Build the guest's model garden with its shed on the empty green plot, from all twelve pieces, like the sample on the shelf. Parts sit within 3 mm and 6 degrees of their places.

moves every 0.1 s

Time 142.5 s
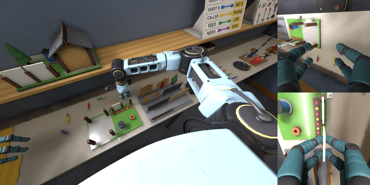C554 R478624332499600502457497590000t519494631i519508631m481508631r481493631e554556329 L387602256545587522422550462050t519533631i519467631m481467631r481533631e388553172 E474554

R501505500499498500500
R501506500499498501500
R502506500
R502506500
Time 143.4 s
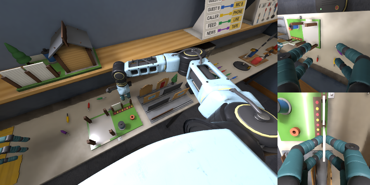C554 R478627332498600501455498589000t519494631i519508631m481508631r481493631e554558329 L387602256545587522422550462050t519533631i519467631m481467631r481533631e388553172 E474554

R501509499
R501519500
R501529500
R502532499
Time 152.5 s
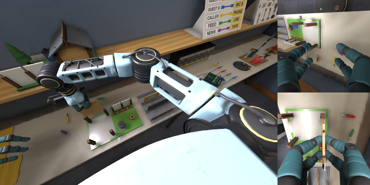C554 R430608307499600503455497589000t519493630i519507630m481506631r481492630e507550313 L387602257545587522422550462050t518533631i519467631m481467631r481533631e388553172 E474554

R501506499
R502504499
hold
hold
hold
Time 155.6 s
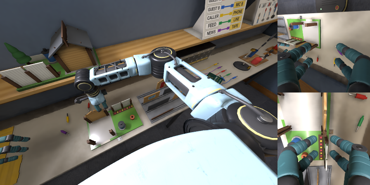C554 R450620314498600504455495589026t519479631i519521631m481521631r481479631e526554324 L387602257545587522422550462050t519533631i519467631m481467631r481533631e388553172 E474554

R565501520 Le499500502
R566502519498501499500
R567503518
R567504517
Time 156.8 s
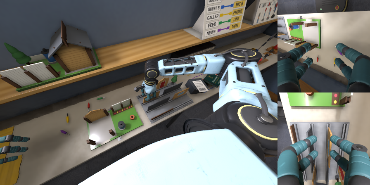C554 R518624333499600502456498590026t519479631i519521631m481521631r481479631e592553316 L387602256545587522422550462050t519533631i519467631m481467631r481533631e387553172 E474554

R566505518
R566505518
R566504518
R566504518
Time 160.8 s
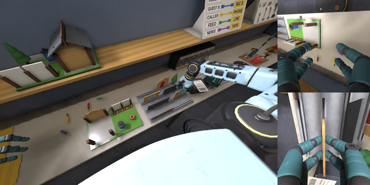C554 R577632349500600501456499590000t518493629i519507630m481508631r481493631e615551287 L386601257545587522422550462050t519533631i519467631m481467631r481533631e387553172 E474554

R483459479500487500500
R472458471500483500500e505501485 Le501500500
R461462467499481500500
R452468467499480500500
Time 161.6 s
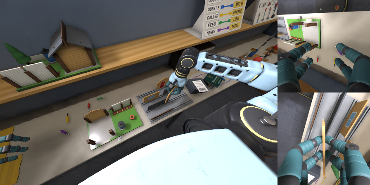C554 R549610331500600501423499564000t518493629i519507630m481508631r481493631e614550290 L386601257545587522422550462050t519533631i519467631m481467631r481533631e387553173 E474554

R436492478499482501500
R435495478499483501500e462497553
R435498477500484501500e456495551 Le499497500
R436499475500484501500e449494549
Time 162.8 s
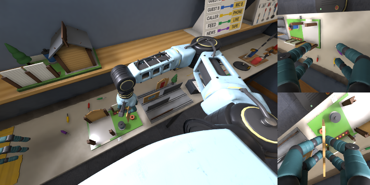C554 R485609301499600500401499513000t518493629i519507630m481508631r481493631e556548329 L387602257545587522422550462050t519533631i519467631m481467631r481533631e388553172 E474554

R445499459499484502500 L501499499
R444499460500484502500
R442499463500484502500
R440498466500483502500
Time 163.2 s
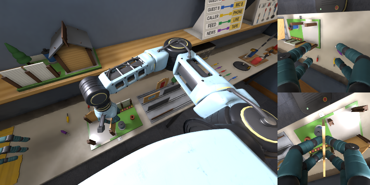C554 R465609288499600500400499493000t518493629i519507630m481508631r481493631e532549326 L387602256545587522422550462050t519533631i519467631m481467631r481533631e388553172 E474554

R438499472500483502500e439502472
R436501477500482502500e444501469
R436503485500482502500e448502466
R438506492500482502500e454504464
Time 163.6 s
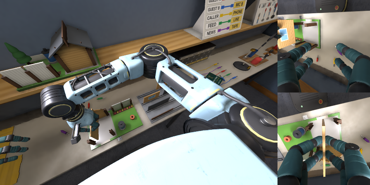C554 R443609280499600499404499472000t518493629i519507630m481508631r481493631e511549316 L387602257545587522422550462050t519533631i519467631m481467631r481533631e388553172 E474554

R450509498500484502500
R465511501500488502500
R482508501500492502500
R493504501
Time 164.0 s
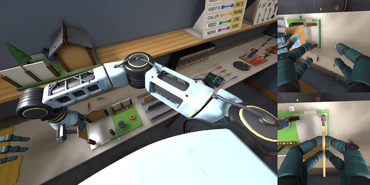C554 R429612280499600498409498458000t518493629i519507630m481508631r481493631e502551307 L387601257545587522422550462050t519533631i519467631m481467631r481533631e388553172 E474554

hold
hold
hold
hold
hold
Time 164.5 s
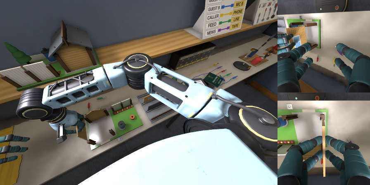C554 R428612280498600499410497456000t518493629i519507630m481508631r481493631e501551307 L387601257545587522422550462050t519533631i519467631m481467631r481533631e388553172 E474554

Rt501519489m499466475
R503499499
hold
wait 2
R501502501501501500500
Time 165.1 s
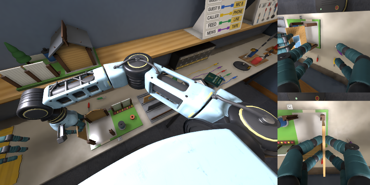C554 R428612280498600499410497456000t519493629i519507630m481507631r481493631e502551307 L387601257545587522422550462050t519533631i519467631m481467631r481533631e388553172 E474554

R501504501502501501500
R502505501502501501500
R502505500
R502506500
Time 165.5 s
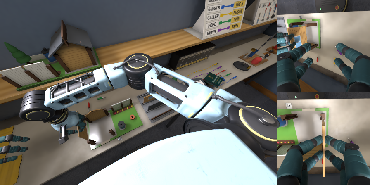C554 R428614280497600500410498457000t519493629i519507630m481507631r481493631e502552307 L387601257545587522422550462050t519533631i519467631m481467631r481533631e388553172 E474554

R501506499
R501504499
hold
hold
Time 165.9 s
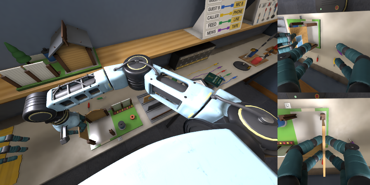C554 R428616280497600501410498457000t519493629i519507630m481507631r481493631e502553307 L387601257545587522422550462050t519533631i519467631m481467631r481533631e388553172 E474554

hold
R502509500
R502519500
R502530500
R501536499
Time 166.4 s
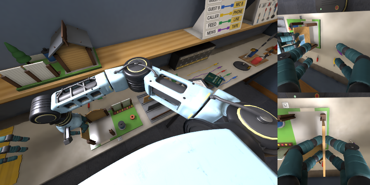C554 R428621280497600500410498457000t519493629i519507630m481507631r481493631e501556307 L387601257545587522422550462050t519533631i519467631m481467631r481533631e388553172 E474554

R501538499
R501536499
R502528499e496513493
R502520500e497506495
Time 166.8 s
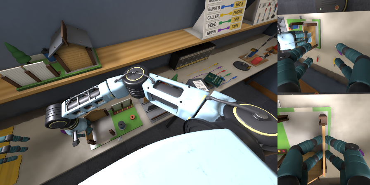C554 R428634280497600500410498457000t519493629i519507630m481507631r481493631e501562304 L387601257545587522422550462050t519533631i519467631m481467631r481533631e388553172 E474554

R502510500e498503497
hold
hold
hold
Rt500514493i500475485m500473483r500526484
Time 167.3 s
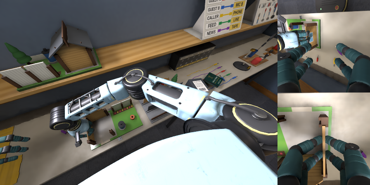C554 R429637280497600501410498457000t519493630i519508630m481508631r481493631e501563304 L387602257545587522422550462050t518533631i519467631m481467631r481533631e388553172 E474554

Rt500505498i500491496m500490496r500510496
R501498499t500499500i500501500m500501500r500499500
R501497499t500497500i500503500m500503500r500497500
R502489499t500495500i500505500m500505500r500495500
R504480501500502500500t500488500i500512500m500513499r500487499
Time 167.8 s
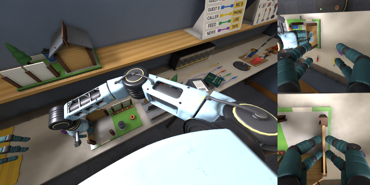C554 R429635280497600501409497458008t519488630i519512630m481512631r481488631e501563304 L387602257545587522422550462050t519533631i519467631m481467631r481533631e388553172 E474554

R512477506500507500500t500490501m500511500r500489500
R521480513500514500500i500507501m500507500
R533486520500519499500i500503500r500497500
R541491527500522499500e535492531
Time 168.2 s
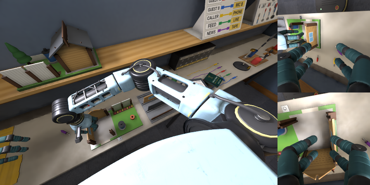C554 R436629285497600501404497473025t519479631i519521631m481521631r481479631e506559311 L387602257545587522422550462050t519533631i519467631m481467631r481533631e388553172 E474554

R547495530499522499500e541493532
R550497532499523499500e544493530
R551499533499523499500e547494527
R552500533499523499500
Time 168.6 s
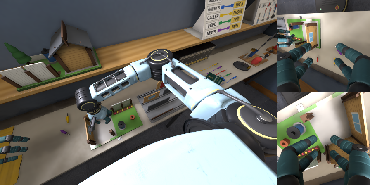C554 R453628296497600501400497500026t519479631i519521631m481521631r481479631e522556322 L387602256545587522422550462050t519533631i519467631m481467631r481533631e388553172 E474554

R553500534499523499500
R553500534500523499500
R553500534500523498500
R553501534499523498500e554494508
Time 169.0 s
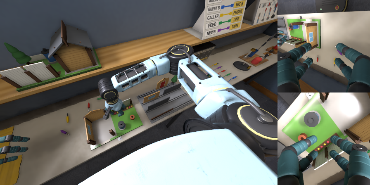C554 R471628308498600501404497528026t519479631i519521631m481521631r481479631e541555328 L387601256545587522422550462050t518533631i519467631m481467631r481533631e388553172 E474554

R553502533499523499500
R553502533499523499500
R552501534500523499500
R553501534500523499500
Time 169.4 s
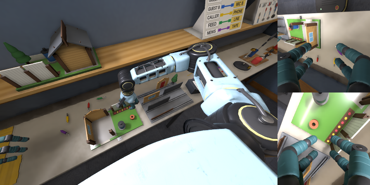C554 R488628320498600501415498553026t519479631i519521631m481521631r481479631e561554329 L387601256545587522422550462050t519533631i519467631m481467631r481533631e388553172 E474554

R553501534500522499500
R552501533499522499500e548496486
R551501533499523499500e544495484
R550501532500523499500e539495483
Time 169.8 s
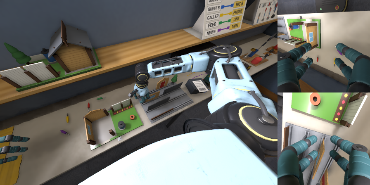C554 R506628332499600500433499574026t519479631i519521631m481521631r481479631e578553324 L386602256545587522422550462050t519533631i519467631m481467631r481533631e388553172 E474554

R547502529500522499500
R542504526500521499500
R531506519500518499500
R520507512500513499500
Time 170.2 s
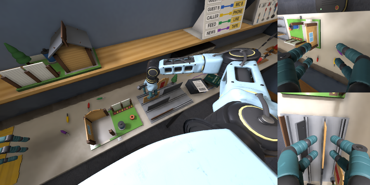C554 R519630340499600500453500588026t519479631i519521631m481521631r481479631e589553318 L386602256545587522422550462050t519533631i519467631m481467631r481533631e387553172 E474554

R510506505500507499500
hold
hold
hold
R501506500t500504500i500496500m500494500r500505500
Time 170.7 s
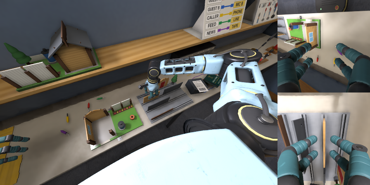C554 R521631341500600500456500590026t519479631i519521631m481521631r481479631e590553317 L386602256545587522422550462050t519533631i519467631m481467631r481533631e387553172 E474554

R500514500
R500518500500501500500t500504500i500496500
R500518499t500504500i500496500m500494499r500505500
R501511499t500504500i500496500m500494499r500505500
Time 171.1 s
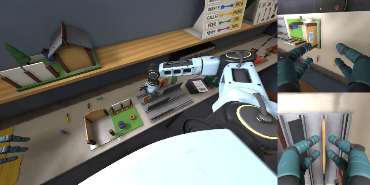C554 R521637341500600500457500590016t519484631i519517631m481515631r481484631e589555318 L386602256545587522422550462050t519533631i519467631m481467631r481533631e387553172 E474554

Rt500504500i500496500m500495500r500505500
R501501499t500504500i500496500m500496500r500505500
Rt500504500i500496500m500496500r500505500
Rt500504500i500496500m500495500r500505500
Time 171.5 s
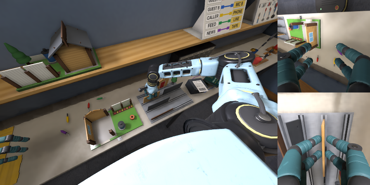C554 R521638341500600500457500590007t519489631i519512631m481509631r481490631e589555318 L386602256545587522422550462050t519533631i519467631m481467631r481533631e387553172 E474554

Rt500504500i500496500m500500501r500502500
Rt500499500i500496500m500501500r500499500
Ri500498500m500500499
Rt500509496i500488494m500484492r500514493
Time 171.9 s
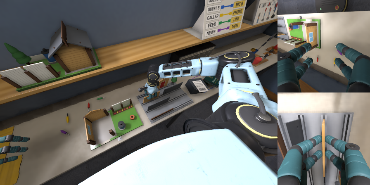C554 R521638341500600500457500590004t519490631i519509631m481510632r481490631e589555318 L386602256545587522422550462050t519533631i519467631m481467631r481533631e387553172 E474554

R501499500t500518491i500476486m500472484r500527485
R501490500t500524487i500468478m500466477r500535477
R500481499500499500500
R497475496500495500500
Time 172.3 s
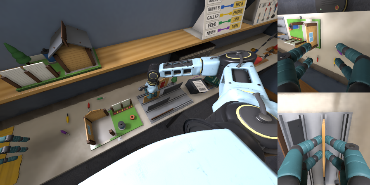C554 R521635341500600500457500590000t519493630i519507630m481507630r481493630e589555318 L386602256545587522422550462050t519533631i519467631m481467631r481533631e387553172 E474554

R493474492500491500500t499521488
R485476487500485500500
R478479480500480500500e489491508
R472482475500477500500
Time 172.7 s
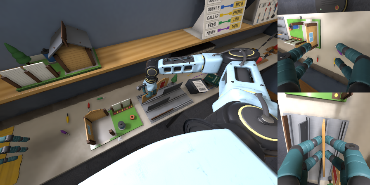C554 R516627337500600500443500582000t519493630i519507630m481507631r481493630e588552319 L386602256545587522422550462050t519533631i519467631m481467631r481533631e387553172 E474554

R469483472500477501500
R466484470500477501500
R466484469500477501500
R465485468500477501500
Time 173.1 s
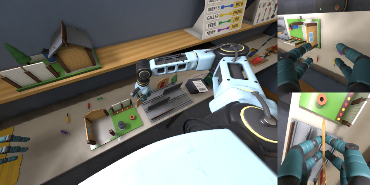C554 R504621327499600501422499563000t519493630i519507630m481507630r481493630e580551323 L387602256545587522422550462050t519533631i519467631m481467631r481533631e387553172 E474554

R465485469500477501500
R465485469500476501500e463492511
R464486470500476501500
R464487470500477501500
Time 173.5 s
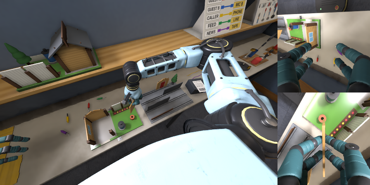C554 R492616317499600501408498538000t519493630i519507630m481507631r481493630e567548327 L387602256545587522422550462050t519533631i519467631m481467631r481533631e388553172 E474554

R464489471500477501500
R464490472499477501500
R463491473499477501500
R462492474500477501500
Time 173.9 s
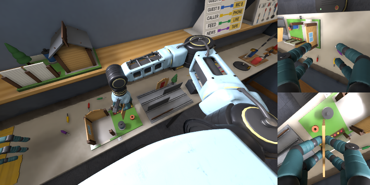C554 R478613307498600500401498511000t519493630i519507630m481507631r481493630e552548329 L387602256545587522422550462050t518533631i519467631m481467631r481533631e388553172 E474554

R462493474500476501500e455496496
R463495476500476501500
R465496477500477501500
R467498478500477501500
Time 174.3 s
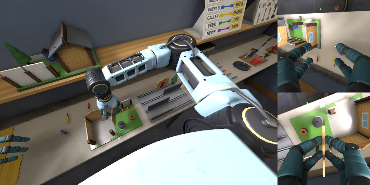C554 R465611299498600499402498482000t519493630i519507630m481507631r481493630e536547327 L387602256545587522422550462050t519533631i519467631m481467631r481533631e388553172 E474554

R470500481500478502500
R478503486500481502500
R487505491500486502500
R495505495500492501500
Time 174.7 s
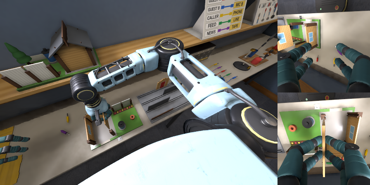C554 R456612293498600499409497459000t519493630i519507630m481507631r481493630e527548325 L387602257545587522422550462050t519533631i519467631m481467631r481533631e388553172 E474554

hold
hold
hold
R501501500502500499500
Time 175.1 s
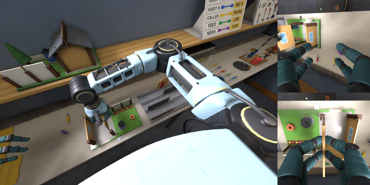C554 R455613293498600499410497457000t519493630i519507630m481507631r481493630e526549324 L387602256545587522422550462050t519533631i519467631m481467631r481533631e388553172 E474554

R501503501503500498500
R501505501
R501506500
R501506499t501521488m499466476
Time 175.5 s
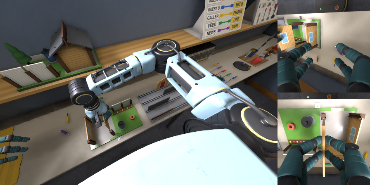C554 R455615293500600501410500457000t519493630i519507630m481507630r481493630e525549324 L387602257545587522422550462050t519533631i519467631m481467631r481533631e388553172 E474554

R502506500
R502504500
hold
hold
R501498499
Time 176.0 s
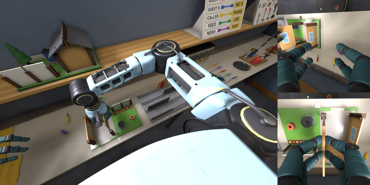C554 R455615293499600501410500457000t519493630i519507630m481507630r481493631e525549324 L387602256545587522422550462050t519533631i519467631m481467631r481533631e388553172 E474554

R501493498
R501493499
hold
hold
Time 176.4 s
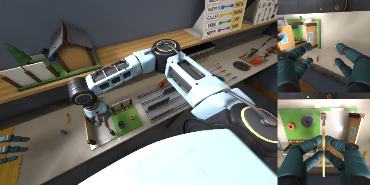C554 R455614293499600501410500457000t519493630i519507630m481507630r481493631e525549324 L387602256545587522422550462050t519533631i519467631m481467631r481533631e388553172 E474554

hold
R502499499
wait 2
R502500500500499499500
hold
R501502499
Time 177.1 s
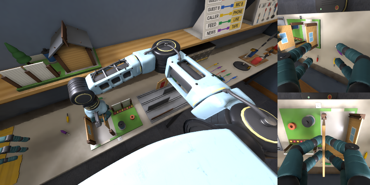C554 R455613293500600501410501456000t519493630i519507630m481507630r481493631e525549324 L387602256545587522422550462050t519533631i519467631m481467631r481533631e388553172 E474554

R501504499
R501505499
R502506500
Re499498499
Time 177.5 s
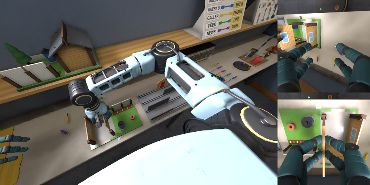C554 R455615293500600501410501456000t519493630i519507630m481507630r481493631e524550323 L387602257545587522422550462050t518533631i519467631m481467631r481533631e388553172 E474554

hold
R501500499
hold
hold
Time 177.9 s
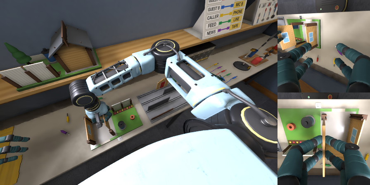C554 R455616293500600501410501456000t519493630i519507630m481507630r481493631e524549323 L387602256545587522422550462050t518533631i519467631m481467631r481533631e388553172 E474554

R501509500
R502519500
R502530500
R502535499
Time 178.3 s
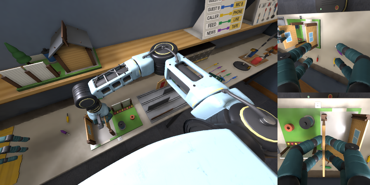C554 R455622293501600501410501456000t519493630i519507630m481507630r481493631e524552323 L387602257545587522422550462050t519533631i519467631m481467631r481533631e388553172 E474554

R501538499
R501536499
R501529499
R502520499
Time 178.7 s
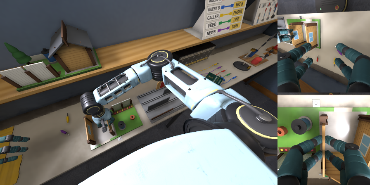C554 R455634293501600501410501456000t519493630i519507630m481507630r481493631e523558322 L387602256545587522422550462050t519533631i519467631m481467631r481533631e388553172 E474554

R502511499
hold
hold
hold
R501499500t499516492i500476485m500473484r500526484
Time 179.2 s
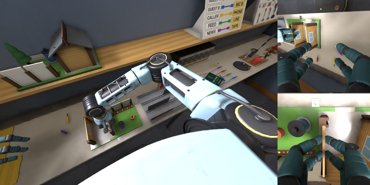C554 R455637293500600501410501456000t519493630i519507630m481507630r481493631e522560322 L387602256545587522422550462050t519533631i519467631m481467631r481533631e388553172 E474554

R501498500t500505498i500491496m500490496r500510496
Rt500499500i500501500m500501500r500499500
R501497499t500497500i500503500m500503500r500497500
R502489499t500495500i500505500m500505500r500495500
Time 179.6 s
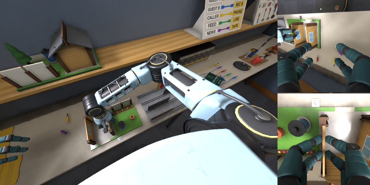C554 R455637293500600501410501456004t519490630i519510630m481510631r481490631e522560322 L387602256545587522422550462050t519533631i519467631m481467631r481533631e388553172 E474554

R503480501500502500500t500488500i500512500m500513499r500488499e503488503
R512476508500508501500m500511500r500489500e513483508
R522478518501514501500i500507500m500507500r500493500e525485512
R533484527501519501500e539490515
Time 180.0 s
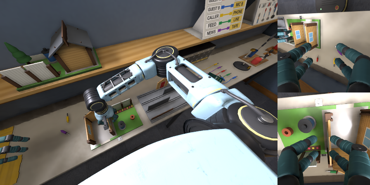C554 R460629297499600502406500466025t519479631i519521631m481520631r481480631e527555324 L387602257545587522422550462050t519533631i519467631m481467631r481533631e388553172 E474554

R542488535500522501500e549491515
R548492539500523501500e556491513
R551494541500523501500
R552495542500523501500
